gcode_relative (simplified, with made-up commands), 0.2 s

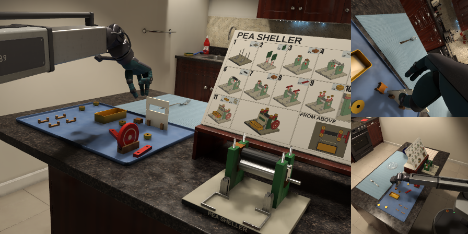R 786 365 118, 9 -29 -95, 95 30 0, 38, tips 15 21 122, 24 74 123, 7 74 123, -9 32 78, -18 32 70. Base. Camera 89 -548 381, 67 69 -29, 73 -68 7

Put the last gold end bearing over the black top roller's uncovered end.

G91 G1 X0.6 Y3.5 Z-38.1 A-0.3 B0.0 C2.5 S38.2
